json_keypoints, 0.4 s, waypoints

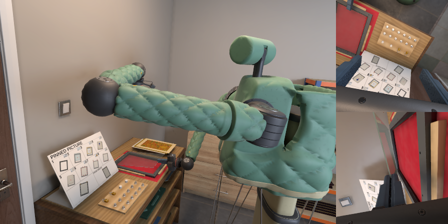R 534 -377 79, 97 -22 -13, -14 -3 -99, 1. L 634 -97 511, 0 0 -100, 0 100 0, 110. Base. Camera 317 983 794, 13 -96 -25, -99 -15 6
{"right": {"points": [418.4, -350.8, 94.6, 536.0, -376.4, 89.1, 533.0, -377.0, 68.1]}, "left": {"points": [634.1, -97.3, 630.8, 633.8, -32.0, 510.9, 633.9, -162.0, 510.6]}, "base": [0.0, 0.0, 0.000]}

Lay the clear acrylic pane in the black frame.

{"right": {"points": [419.0, -354.5, 85.4, 537.1, -377.0, 80.2, 534.4, -377.8, 60.4]}, "left": {"points": [634.2, -97.3, 630.5, 633.8, -32.0, 510.7, 633.9, -162.0, 510.4]}, "base": [-0.2, -0.1, 0.000]}
